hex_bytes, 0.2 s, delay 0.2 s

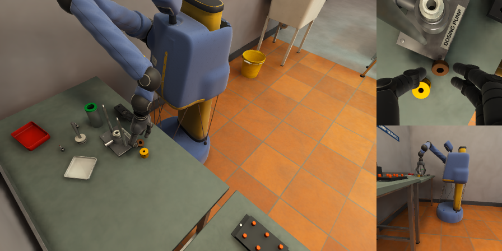R -199 838 635, -16 98 8, 42 -1 91, 49, tips 0 -36 177, 15 35 178, -15 35 178. Base. Camera 1697, 3 76 65, 100 -4 0

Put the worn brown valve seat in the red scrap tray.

7FB7FF89C800800800AE2800800800800800800800800800800800800
